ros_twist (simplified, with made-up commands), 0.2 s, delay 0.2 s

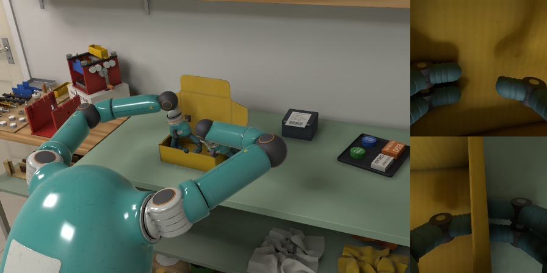R 615 -110 20, 60 2 -80, 4 -100 0, 4, tips 0 -9 127, 12 12 130, -12 13 129. L 589 31 9, 12 -24 -96, 5 -97 25, 29, tips 0 24 129, 12 -23 131, -12 -23 130. Base. Camera -651 -838 942, 73 47 -49, 51 -86 -7

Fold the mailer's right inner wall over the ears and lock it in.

right_twist: {linear: {x: 0.000, y: -0.001, z: -0.032}, angular: {x: 0.01, y: -0.03, z: -0.01}}
right_gripper: {position: 0.000}
right_thumb: {thumb_x: 0.000, thumb_y: -0.008, thumb_z: 0.002}
right_index: {index_x: 0.000, index_y: 0.013, index_z: 0.007}
right_middle: {middle_x: 0.000, middle_y: 0.005, middle_z: 0.000}
left_twist: {linear: {x: 0.000, y: 0.000, z: 0.000}, angular: {x: 0.00, y: 0.00, z: 0.00}}
left_gripper: {position: 0.037}
left_thumb: {thumb_x: 0.000, thumb_y: 0.000, thumb_z: 0.000}
left_index: {index_x: 0.000, index_y: 0.000, index_z: 0.000}
left_middle: {middle_x: 0.000, middle_y: 0.005, middle_z: 0.000}
cmd_vel: {linear: {x: 0.000, y: 0.000}, angular: {z: 0.00}}
